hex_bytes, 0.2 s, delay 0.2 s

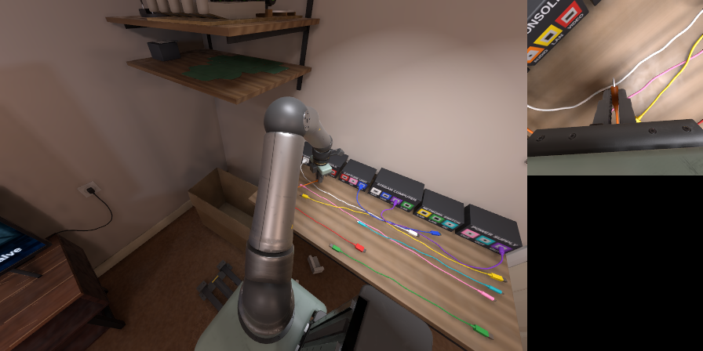R 271 614 601, 17 98 5, 29 -1 -96, 10. Base. Camera 684, 0 70 72, 100 0 0

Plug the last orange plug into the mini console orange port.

90F65D88E88080354EFFF800800800
